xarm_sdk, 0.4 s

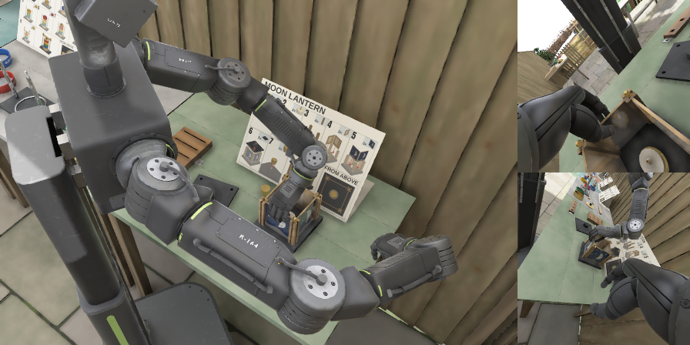R 504 -362 1054, 0 0 -100, -3 100 0, 18, tips 12 17 105, 13 61 105, 5 36 62, -8 33 55, -18 33 50. L 402 -55 923, -5 0 -100, 95 32 -5, 12, tips 12 -27 104, 18 -52 105, 4 -51 105, -10 -52 102, -23 -53 91. Base. Camera 18 -743 2020, 27 59 -76, 91 -41 1
right.set_servo_cartesian([503.7, -362.4, 1054.0, 179.7, 0.1, -178.2])
right.set_gripper_position(195)
right.move_thumb(12.5, 17.4, 104.6)
right.move_index(12.8, 60.9, 105.2)
right.move_middle(5.5, 36.2, 62.4)
right.move_ring(-8.4, 33.3, 54.9)
right.move_little(-18.1, 33.0, 50.2)
left.set_servo_cartesian([401.9, -54.7, 922.9, -177.0, -0.9, 108.5])
left.set_gripper_position(129)
left.move_thumb(12.5, -26.8, 104.4)
left.move_index(18.1, -51.8, 105.2)
left.move_middle(3.6, -51.3, 105.1)
left.move_ring(-10.4, -51.9, 102.1)
left.move_little(-22.8, -53.4, 91.4)
base.move(0.0, 0.0, 0.0)

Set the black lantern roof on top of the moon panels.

right.set_servo_cartesian([503.7, -362.2, 1054.1, 179.8, 0.1, -178.2])
right.set_gripper_position(193)
right.move_thumb(12.6, 17.3, 104.6)
right.move_index(12.7, 61.0, 105.3)
right.move_middle(5.4, 36.2, 62.0)
right.move_little(-17.9, 33.0, 50.3)
left.set_servo_cartesian([401.9, -54.7, 955.8, -177.0, -0.9, 108.5])
left.set_gripper_position(154)
left.move_thumb(12.3, -26.5, 104.3)
left.move_index(17.2, -52.8, 105.2)
left.move_middle(3.6, -52.5, 105.1)
left.move_ring(-10.4, -52.8, 102.1)
left.move_little(-22.8, -54.4, 91.4)
